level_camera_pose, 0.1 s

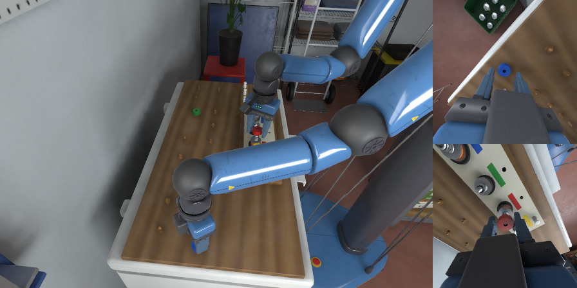R 147 532 631, 0 100 0, 86 0 -51, 41. L -33 585 288, 0 100 -1, -48 0 88, 45. Base. Camera 654, 2 69 73, 100 -2 0
R537633408500600500586500449041 L492646322500600499452500588045 B500500500

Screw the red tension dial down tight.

R537633408500600500600500491041
